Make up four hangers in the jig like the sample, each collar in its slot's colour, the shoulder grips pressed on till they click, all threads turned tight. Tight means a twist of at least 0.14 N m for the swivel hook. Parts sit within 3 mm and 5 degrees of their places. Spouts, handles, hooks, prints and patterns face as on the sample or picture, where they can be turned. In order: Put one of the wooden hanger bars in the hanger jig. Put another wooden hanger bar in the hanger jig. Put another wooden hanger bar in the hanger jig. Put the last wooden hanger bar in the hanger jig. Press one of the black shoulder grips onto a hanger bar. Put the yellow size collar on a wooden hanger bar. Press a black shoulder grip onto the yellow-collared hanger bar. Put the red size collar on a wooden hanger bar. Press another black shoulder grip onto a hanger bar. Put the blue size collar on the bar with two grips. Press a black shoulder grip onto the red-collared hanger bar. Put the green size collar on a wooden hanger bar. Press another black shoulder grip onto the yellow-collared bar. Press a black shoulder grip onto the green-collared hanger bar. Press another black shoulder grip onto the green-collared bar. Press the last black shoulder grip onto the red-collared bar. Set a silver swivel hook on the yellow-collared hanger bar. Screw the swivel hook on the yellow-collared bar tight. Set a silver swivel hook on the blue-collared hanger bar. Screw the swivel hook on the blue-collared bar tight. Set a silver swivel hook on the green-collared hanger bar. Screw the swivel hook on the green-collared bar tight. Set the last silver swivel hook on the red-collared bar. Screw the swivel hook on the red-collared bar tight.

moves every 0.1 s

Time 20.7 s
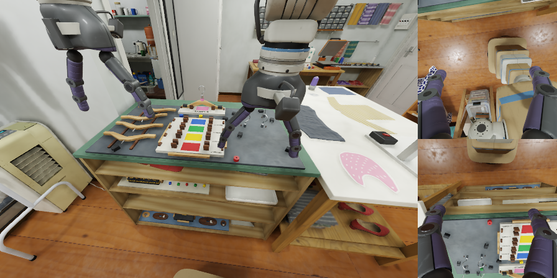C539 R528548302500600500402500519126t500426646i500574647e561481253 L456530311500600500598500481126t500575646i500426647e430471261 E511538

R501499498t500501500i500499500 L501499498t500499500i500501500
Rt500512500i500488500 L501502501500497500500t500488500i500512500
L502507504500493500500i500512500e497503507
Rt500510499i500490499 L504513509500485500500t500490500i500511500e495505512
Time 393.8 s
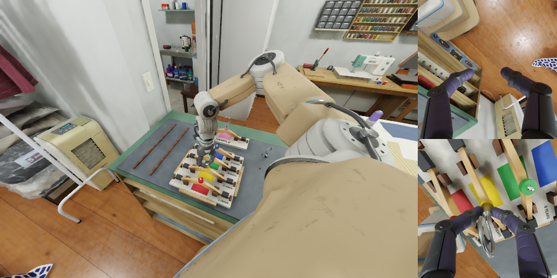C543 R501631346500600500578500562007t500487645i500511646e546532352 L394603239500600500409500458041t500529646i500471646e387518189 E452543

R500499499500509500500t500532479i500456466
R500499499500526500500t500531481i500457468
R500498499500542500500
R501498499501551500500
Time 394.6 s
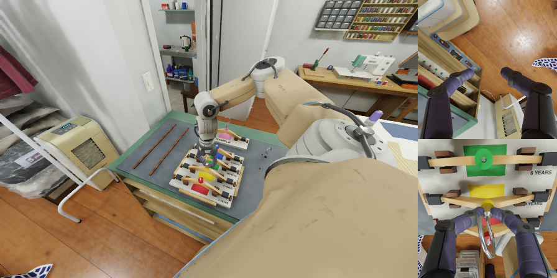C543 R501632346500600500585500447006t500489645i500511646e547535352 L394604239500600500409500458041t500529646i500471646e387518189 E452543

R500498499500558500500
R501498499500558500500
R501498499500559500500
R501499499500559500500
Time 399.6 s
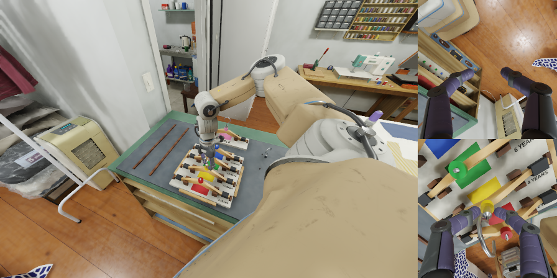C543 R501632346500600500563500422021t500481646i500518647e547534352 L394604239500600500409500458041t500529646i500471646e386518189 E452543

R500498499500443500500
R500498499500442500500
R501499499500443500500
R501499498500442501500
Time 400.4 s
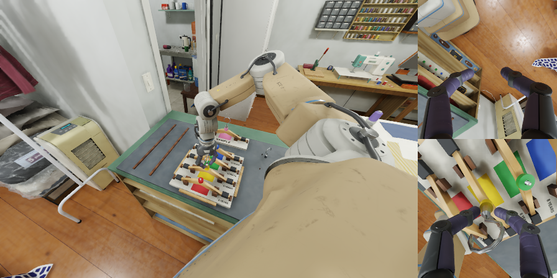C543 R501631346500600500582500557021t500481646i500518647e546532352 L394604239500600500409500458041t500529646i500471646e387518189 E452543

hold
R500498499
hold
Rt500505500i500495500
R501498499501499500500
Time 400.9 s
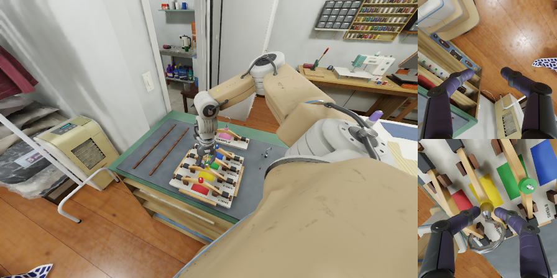C543 R501631346500600500580500560018t500482646i500517647e546532352 L394603239500600500409500458041t500529646i500471646e387518189 E452543

R501498499501498500500t500505500i500495500
Rt500505500i500495500
R500499499t500501500i500495500
R500500499t500507497i500489496
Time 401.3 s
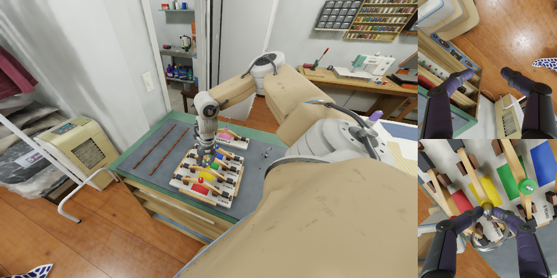C543 R501631346500600500579500562010t500487647i500513647e546532352 L394603239500600500409500458041t500529646i500471646e387518189 E452543

R501500499500509500500t500519490i500472484
R501500499500524500500t500530481i500459470
R500499499500538500500t500532479i500457466
R500499499500547500500t500532480i500457467
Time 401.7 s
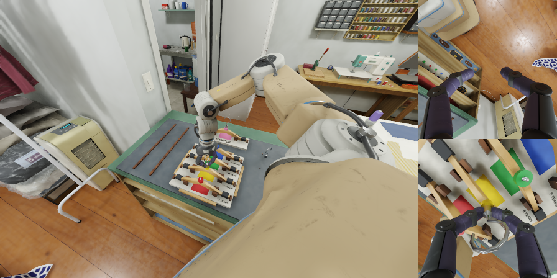C543 R501632346500600500594500535006t500489645i500511646e546534352 L394603239500600500409500458041t500529646i500471646e387518189 E452543

R501498499500551501500
R501498498500553500500
R501498498500553500500e499502500
R500499499500553500500
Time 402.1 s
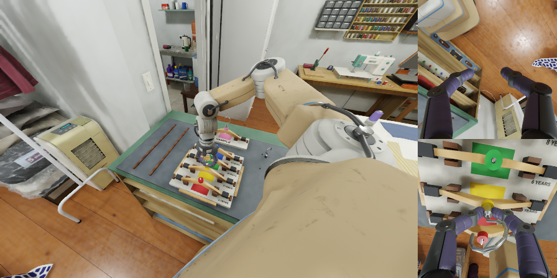C543 R501631346500600500593500464006t500489645i500511646e547536352 L394603239500600500409500458041t500529646i500471646e387518189 E452543

R501499499501554500500
R501499499500553500500
R501498499500553500500
R501499499500553500500
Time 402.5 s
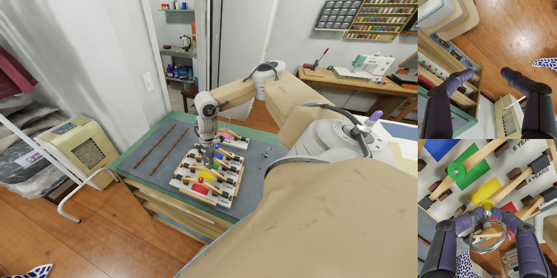C543 R501631346500600500542500409006t500489645i500511646e548538352 L394603239500600500409500458041t500529646i500471646e387518189 E452543

R501499499501553500500e498501500
R501499499501552500500
R501498499500552500500
R502499499500553500500
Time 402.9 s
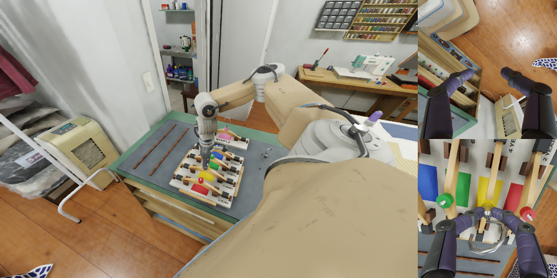C543 R501632346500600500469500405006t500489645i500511646e549539352 L394604239500600500409500458041t500529646i500471646e387519189 E452543

R502499499500553500500
R501499499500553500500
R501499499500554500500e496499501
R501499499501554500500e496494500
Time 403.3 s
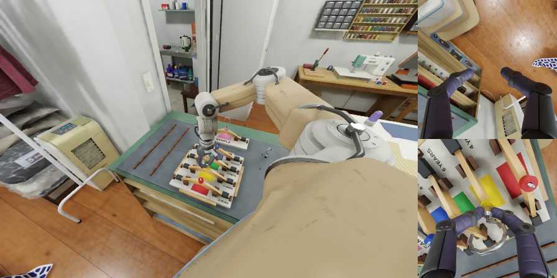C543 R501632346500600500412500453006t500489645i500511646e549540352 L394604239500600500409500458041t500529646i500471646e387518189 E452543

R502498498501552500500
R501498498500553500500
R501499498500552500500
R501499499500553500500e498502500
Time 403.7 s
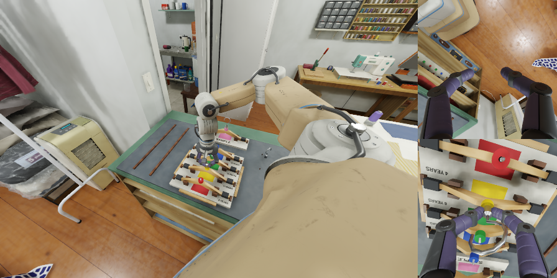C543 R501632346500600500404500526006t500489645i500511646e549541352 L394604239500600500409500458041t500529646i500471646e387518189 E452543

R501498499500550500500
R501498498500545500500
R501498498500533500500
R501498499500516500500
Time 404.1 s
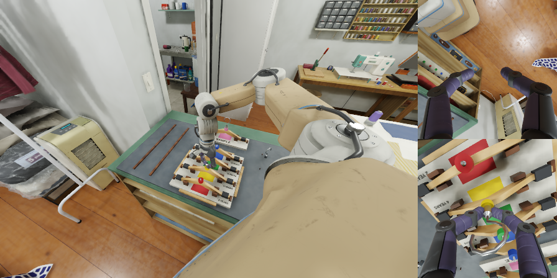C543 R501632346500600500437500578006t500489645i500511646e550542352 L394604239500600500409500458041t500529646i500471646e387518189 E452543

hold
hold
R500499498
Rt500517492i500475487
R501498498t500499500i500499500
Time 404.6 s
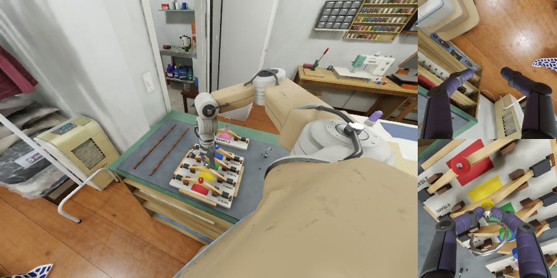C543 R501632346500600500440500580007t500489645i500512646e549542352 L394604239500600500409500458041t500529646i500471646e387518189 E452543

R501497499t500498500i500502500
Rt500496500i500503500
Rt500496500i500503500
hold
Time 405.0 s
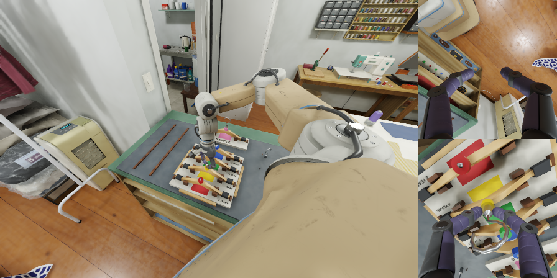C543 R501632346500600500440500580015t500484645i500516647e549542352 L394604239500600500409500458041t500529646i500471646e386518189 E452543

Rt500499500i500502500
Rt500499500i500502500
Rt500499500
Rt500498501
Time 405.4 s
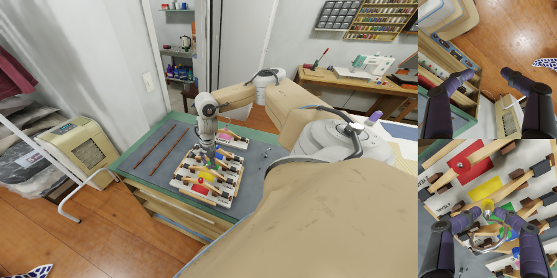C543 R501632346500600500440500580019t500482645i500518647e549542352 L394604239500600500409500458041t500529646i500471646e386519189 E452543

R500498498500491500500i500501500
R500498498500474500500e495491500 Le500501501
R501498499500458500500
R501498499500449500500e496491500
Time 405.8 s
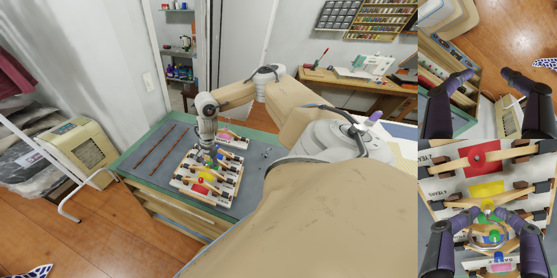C543 R501632346500600500413500549021t500481646i500518647e549539352 L394604239500600500409500458041t500529646i500471646e387518189 E452543

R501498498500445500500
R500498499500443500500
R500498499500443500500
R500499499500443500500e495495500
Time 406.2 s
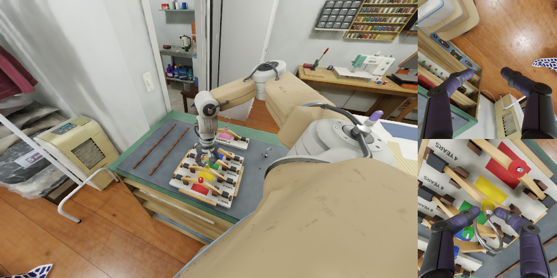C543 R501631346500600500404500471021t500481646i500518647e548537352 L394603239500600500409500458041t500529646i500471646e387518189 E452543

R501499499501443500500
R501498499501443500500
R501498498500442500500
R500498498500442500500
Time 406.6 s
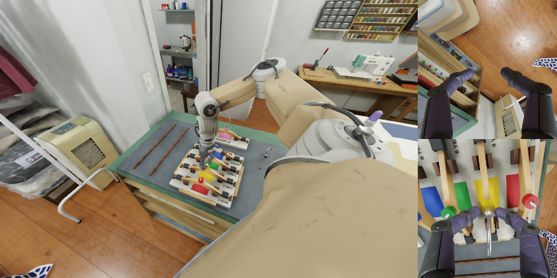C543 R501631346500600500456500410021t500481646i500518647e548536352 L394604239500600500409500458041t500529646i500471646e386518189 E452543

R500499499500442500500
R500499499500442500500
R501499499501443500500e494495499
R501498499501442500500
